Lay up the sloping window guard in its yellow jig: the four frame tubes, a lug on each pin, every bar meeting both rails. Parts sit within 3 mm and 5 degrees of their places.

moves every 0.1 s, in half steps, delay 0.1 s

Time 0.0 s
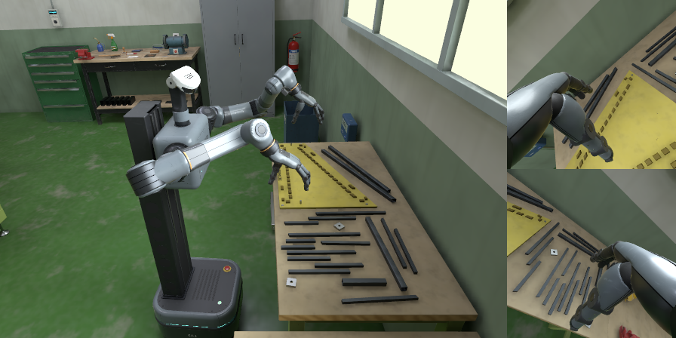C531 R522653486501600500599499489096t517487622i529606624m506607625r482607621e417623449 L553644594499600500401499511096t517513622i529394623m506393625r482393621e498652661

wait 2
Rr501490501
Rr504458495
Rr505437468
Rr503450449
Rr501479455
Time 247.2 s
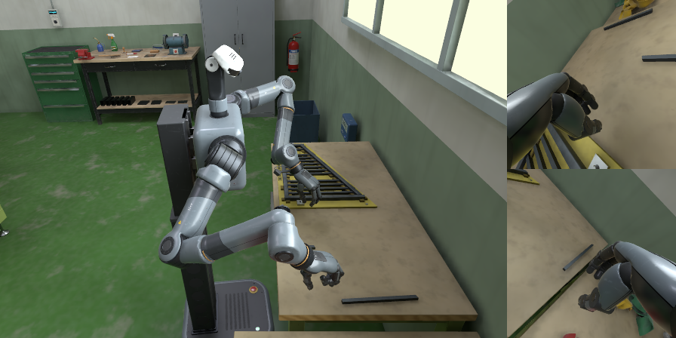C531 R537683404505600501597495526041t517518624i526576625m506576625r487541566e437672427 L547709528504600497421506562019t516471624i525435625m506436624r487460567e530615622

L461500376498574501500e539490405
L460500378498572501500e533482390
L457506385498568501500e524488388
L460514395499562502500e516500395
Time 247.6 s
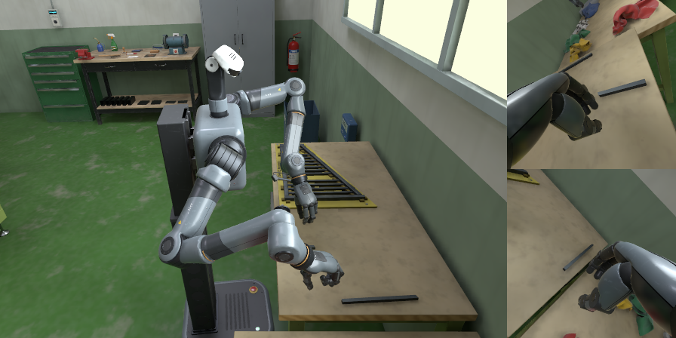C531 R537683404505600501597495526041t517518624i526576625m506576625r487541566e437672427 L538709498502600495472506596019t516471624i525435625m506436624r487460567e540610594

L469522421499546502500
L480526449498530501500
L491524475498516501500
L498518492
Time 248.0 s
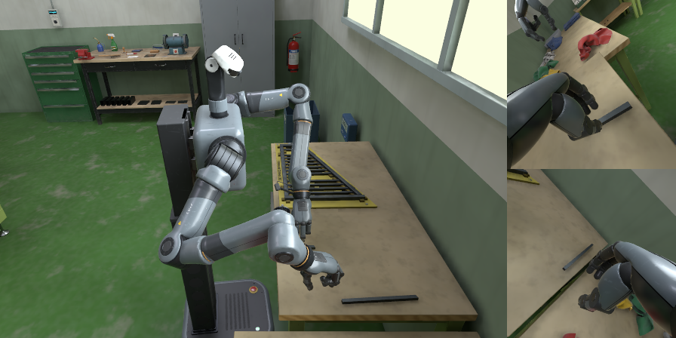C531 R537683404505600502597495526041t517518624i526576625m506576625r487541566e437672427 L531714483499600494503506600019t516471624i525435625m506436624r487460567e541614580

L499510498
hold
hold
hold
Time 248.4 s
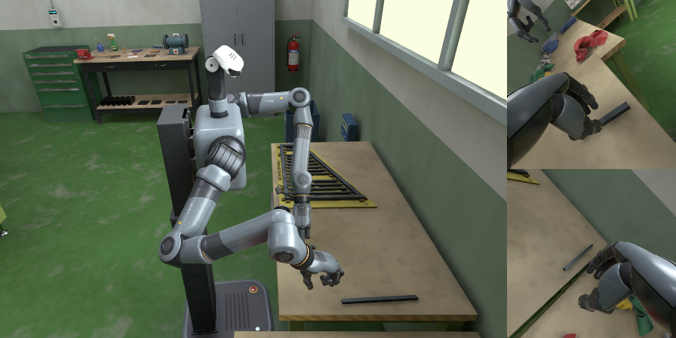C531 R537683404505600501596495526041t517518624i526576625m506576625r487541566e437672427 L531716483499600494503506600019t516471624i525435625m506436624r487460567e541616580

L502508501
L502518501
L502526501
L502528499
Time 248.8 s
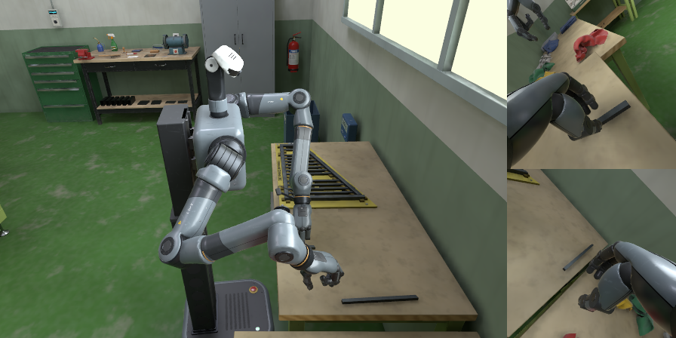C531 R537683404505600502597495526041t517518624i526576625m506576625r487541566e437672427 L531719483499600494503506600019t516471624i525435625m506436624r487460567e542619580

L500526500
L498520501
L501512502
hold
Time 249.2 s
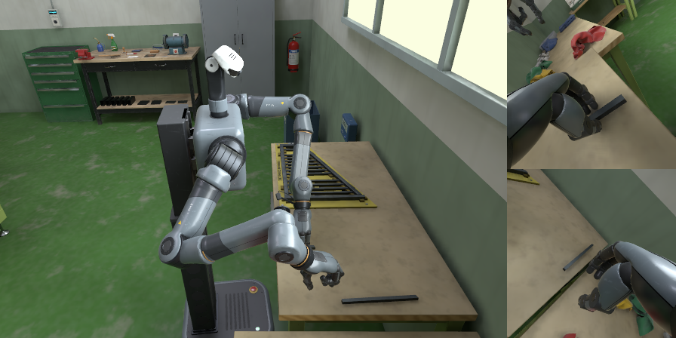C531 R537683404505600502597495526041t517518624i526576625m506576625r487541566e437672427 L532724483498600494503506600019t516471624i525435625m506436624r487460567e542623580

hold
hold
L500504500t500496500i500505500m500504500
hold
Lt500495500i499505500m500505500
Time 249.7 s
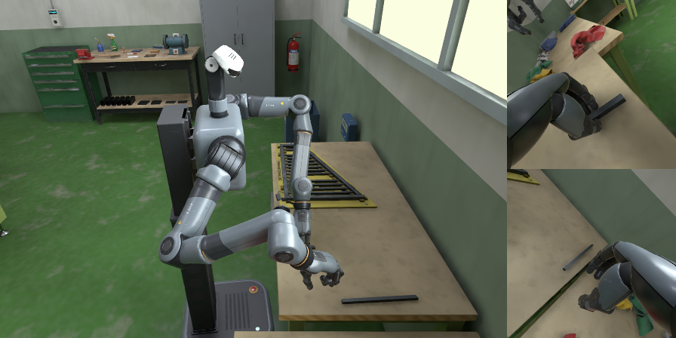C531 R536683404505600501596495526041t517518624i526576625m506576625r487541566e437672427 L532724483499600494503506600016t517470624i525438625m506438624r487460567e542623580

Lt500495500i500502500m500505500
Lt500494500i500500499m500505500
Lt500494500i500499500m500501500
Lt501491497i500505499m500503498
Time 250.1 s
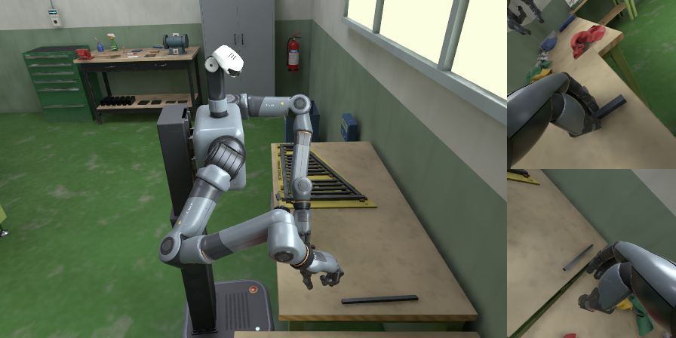C531 R536683404505600501596495526041t517518624i526576625m506576625r487541566e437672427 L531723483499600494503506600010t516468625i525440624m506442625r487460567e542623580

Lt503477491i499512497m500510495r500500497
L502502499t505466483i499518493m500517491
L500494500t506464481i499518492m500518490r500500497
L500480500t506464481i498519491m500518490r500500497
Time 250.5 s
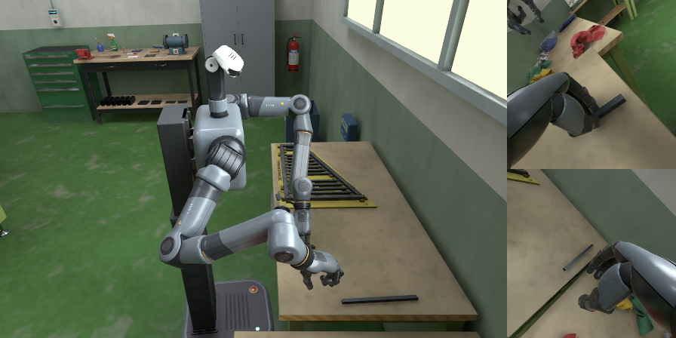C531 R537683404505600502597495526041t517518624i526576625m506576625r487541566e437672427 L532723483499600494503506600006t516464623i524442625m506442624r487460564e542623580

L500466500t506465482r500500497
L500464500i498520491r500500497
L498468499r500500497
L500480500
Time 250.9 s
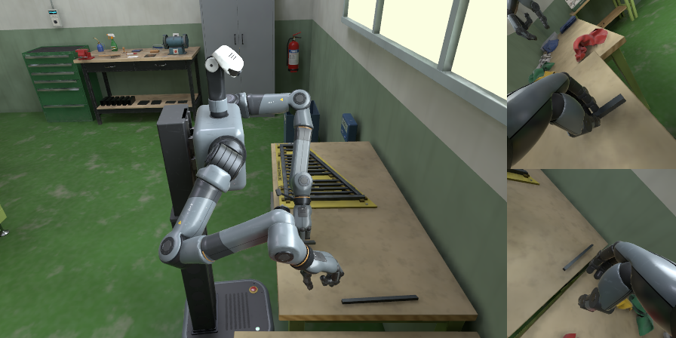C531 R536683404505600501597495526041t517518624i526576625m506576625r487541566e437672427 L532717483499600494503506600005t516464623i524442625m506442624r487460560e542616581

L500492500r500499498
hold
hold
L502490506r500499499
L505480517
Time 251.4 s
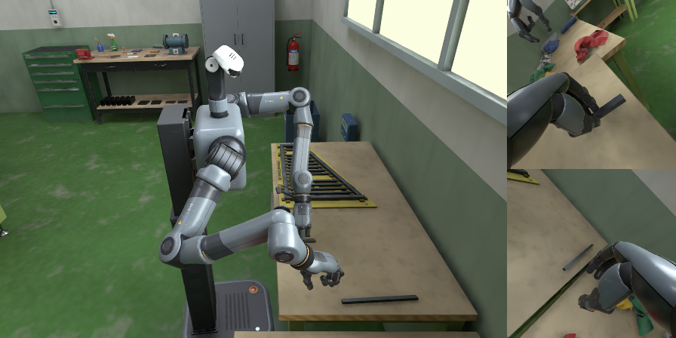C531 R537683404505600502597495526041t517518624i526576625m506576625r487541566e437672427 L532716483499600494503506600005t516464623i524442625m506442624r487459558e541615581

L513472542
L521470571
L530476600
L536486619
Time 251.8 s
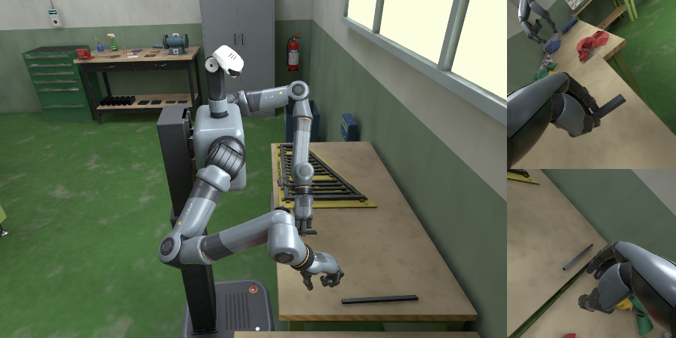C531 R537683404505600502597495526041t517518624i526576625m506576625r487541566e437672427 L535710494499600494503506600005t516464623i524442625m506442624r487458557e540608595

L536494629501500498500
L533500632
L530502631
L528502631
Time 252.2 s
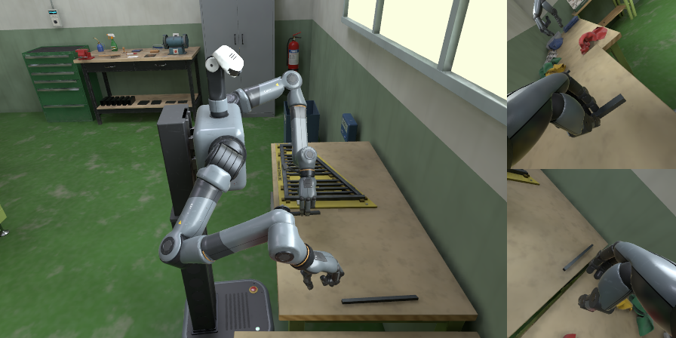C531 R537683404505600502596495526041t517518624i526576625m506576625r487541566e437672427 L543708522500600493503507600005t516464623i524442625m506442624r487458557e531605618

L526502632
L525500632
L523500633502502499500e435492567
L521500633e429510568
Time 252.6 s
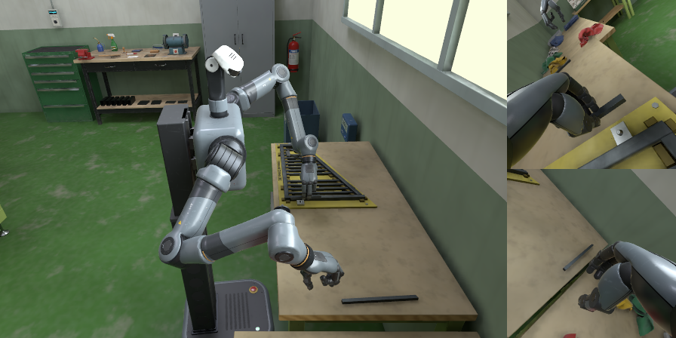C531 R537683404505600502596495526041t517518624i526576625m506576625r487541566e437672427 L548708550500600493503507600005t516464623i524442625m506443624r487458557e517602634

L519502636e426522565
L517502634e425530559
L515502635e423536553
L511502636e434526538
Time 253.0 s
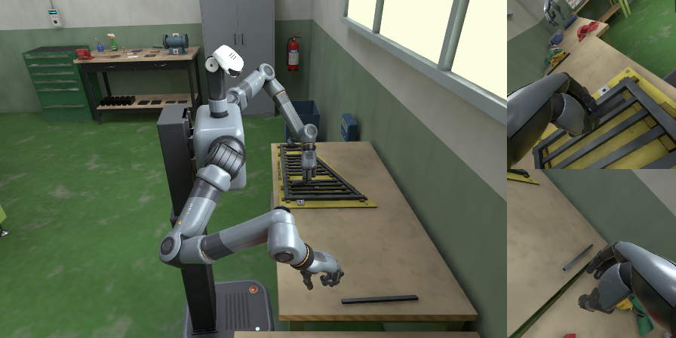C531 R537683404505600502596495526041t517518624i526576625m506576625r487541566e437672427 L552708578501600493504507600005t516464623i524442625m506443624r487458557e500608648

L510502638e448510524
L507502637
L504502633
L504500633e474514511
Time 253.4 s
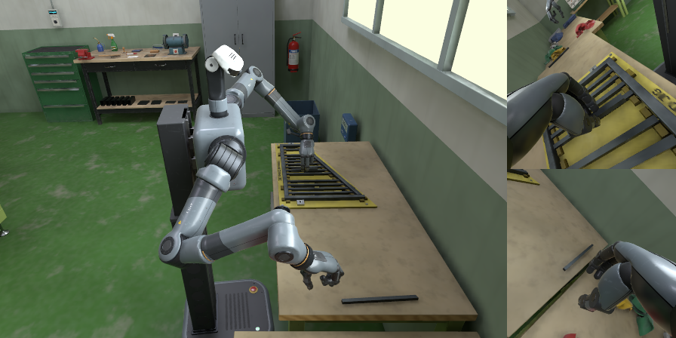C531 R537683404505600502596495526041t517518624i526576625m506576625r487541566e437672427 L553709608501600493504507600005t516464623i524442625m506443624r487458557e490610652

L503500636
L498500635
L496500633502502499500
L493502632
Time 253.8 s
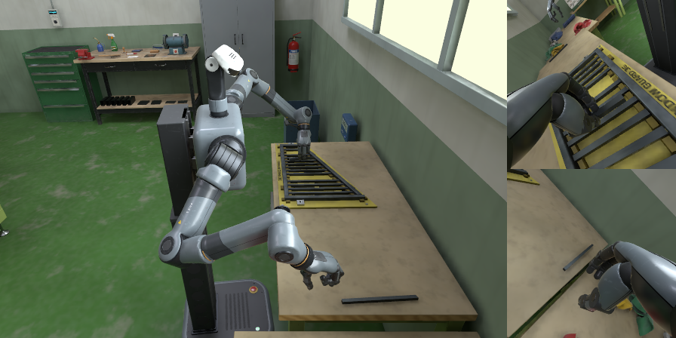C531 R537683404505600501596495526041t517518624i526576625m506576625r487541566e437672427 L553708637501600493504507600005t516464623i524442624m506443624r487458557e488614653

L494504626
L492508612
L493514584
L496518555502500499500e523530494
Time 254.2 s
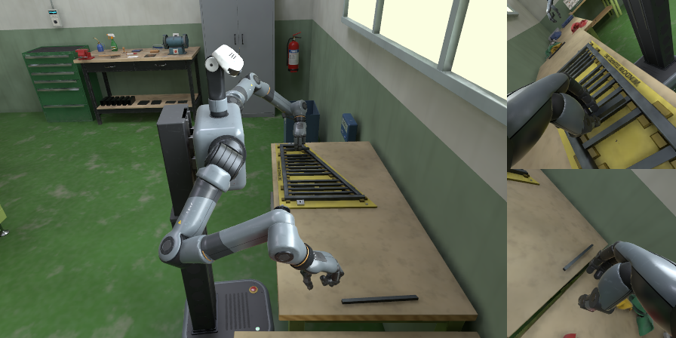C531 R537683404505600502596495526041t517518624i526576625m506576625r487541566e437672427 L551710663501600493505507600005t516464623i524442624m506443624r487458557e492621653

L499516527e519514493
L500510508e512508497
hold
L500500500
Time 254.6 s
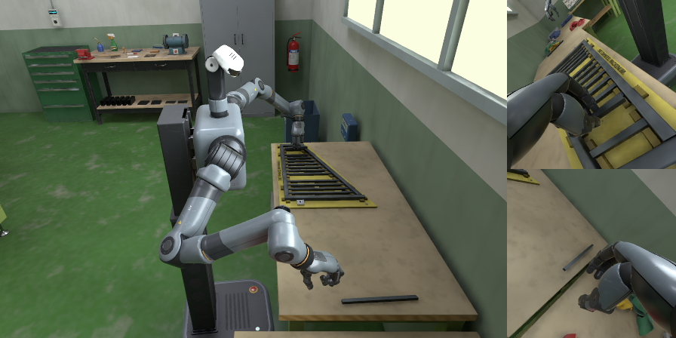C531 R537683404505600502597495526041t517518624i526576625m506576625r487541566e437672427 L551713668501600493505506600005t516464623i524442624m506443624r487458557e495623652

hold
hold
L500510500499500496500
L499518498498500494500
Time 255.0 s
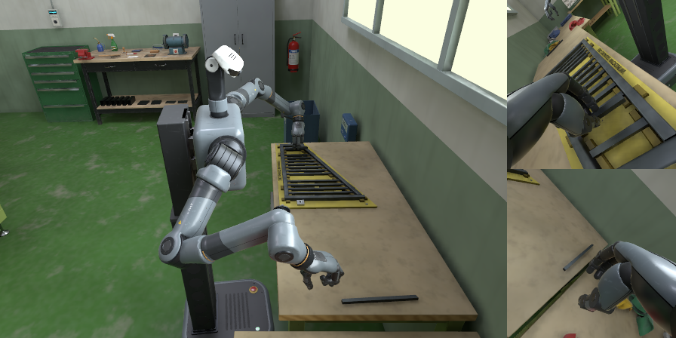C531 R537683404505600501597495526041t517518624i526576625m506576625r487541566e437672427 L551714668502600494505506600005t516464623i524442624m506443624r487458557e495624652

L496516499
L492510500500500500500
L494508502502500506500
L501508502501500510500
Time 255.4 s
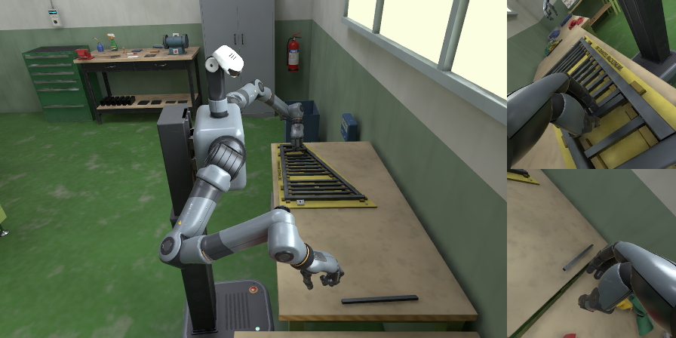C531 R537683404505600501596495526041t517518624i526576625m506576625r487541566e437672427 L550717668502600494505506600005t516464623i524442624m506443624r487458557e495625652

L503510505500500508500
L503510510501500504500
L500510508501502502500
L501508504
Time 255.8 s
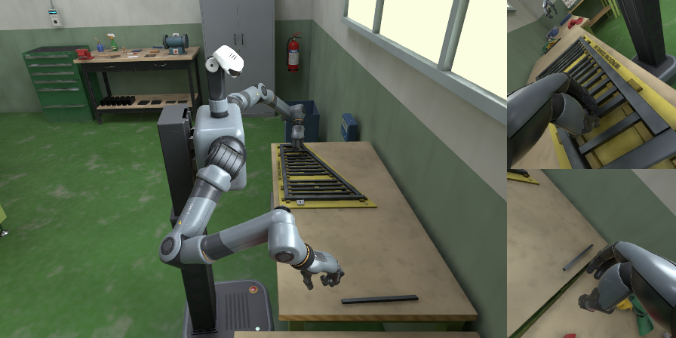C531 R537683404505600501597495526041t517518624i526576625m506576625r487541566e437672427 L550719670498600494505506600005t516464623i524442624m506443624r487458557e498630650

L500508500501500502500
L500508500
hold
hold
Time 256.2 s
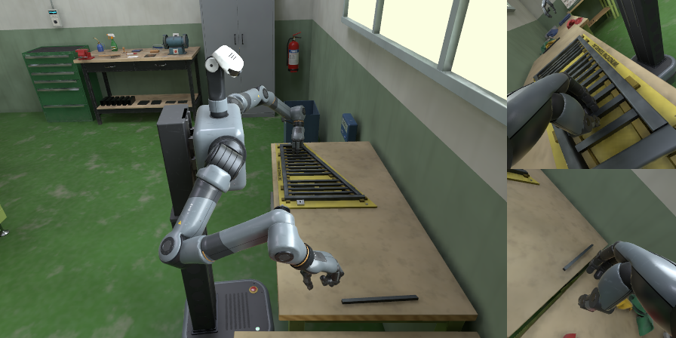C531 R537683404505600502597495526041t517518624i526576625m506576625r487541566e437672427 L550721670497600494505506600005t516464623i524442624m506443624r487458557e499632650

hold
R504506501500496500500t500503500i500497500m500496500 L500500500t504473488i499516493m500514493r500499499
R516516504500488500500t500509500i499492500m500491500 L500502500t501490497i500506498m500505498r500499500
R540528512500470500500t500502500i500497500m500498500 L500500500t500501500i500499500m500499500r500501500
R568540521500452500500t501506499i500498500m500497499r500500499 L500496500t500501500r500501501
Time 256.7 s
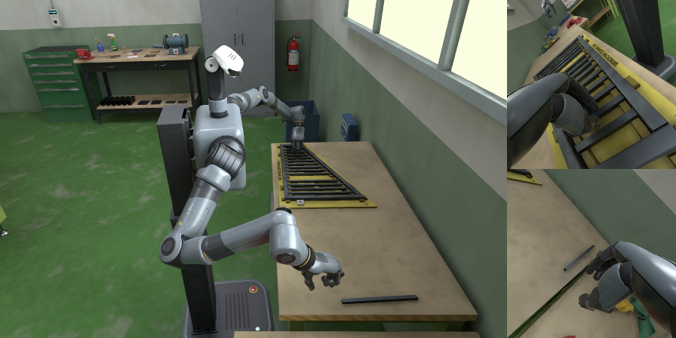C531 R539685405505600502595495532031t517523624i526571625m506570625r487541566e441672424 L550721670497600494505506600007t516466623i524442625m506442624r486457557e499632649

R595550531500432500500t500502500i500498500m500497500r500500501 L500488500t500501500i500498500m500498500
R613556536502418499500t500504500i500495500m500495500 L500476500t500501500i500498500m500498500
R622560538502412499500t500503500i500495500m500496500 L495460497500496500500t500505500i500495500m500495500r500500501
R621560536499412498500t500502500i500499500m500499500 L487446497500490500500t500504500m500496500r500501505
